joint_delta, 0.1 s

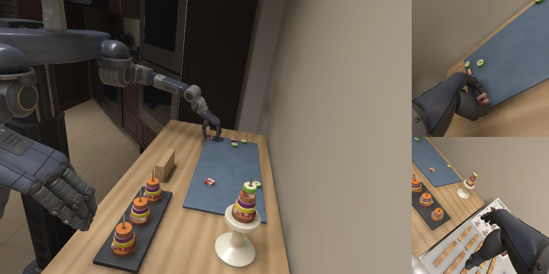R joints 76 82 -42 82 90 -102 -24, 443 -432 273, -1 1 -100, 88 48 0, 96, tips 15 -12 123, 21 106 124, 4 106 125, -13 107 122, -28 104 102. L joints 97 78 -99 99 63 -48 24, 439 475 27, 1 0 -100, -97 -24 -1, 27, tips 15 -25 125, 24 -67 125, 6 -67 126, -10 -41 66, -22 -39 60. Torso joints 583. Base. Camera 717 -625 542, -24 88 -42, 94 32 12

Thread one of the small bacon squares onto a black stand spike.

L500499497499499499500484t499500500i500505500m500501500r500500500l501500499 B500500500
